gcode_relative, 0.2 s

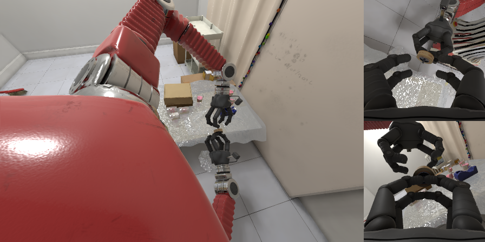R 443 325 178, 20 97 16, 85 -9 -51, 0, tips 18 -9 130, 18 8 130, -18 6 129, -18 -6 129. L 457 343 214, -17 -58 -79, -88 -28 39, 50, tips 18 33 132, 18 -33 132, -18 -32 132, -18 32 132. Camera 206 71 697, 15 57 -81, 97 -25 0

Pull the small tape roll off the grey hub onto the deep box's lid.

T1 G91 G1 X0.0 Y0.0 Z0.0 A0.0 B0.0 C0.0 S0.0
T2 G91 G1 X-0.8 Y2.2 Z-7.5 A-4.8 B0.3 C-6.5 S49.9
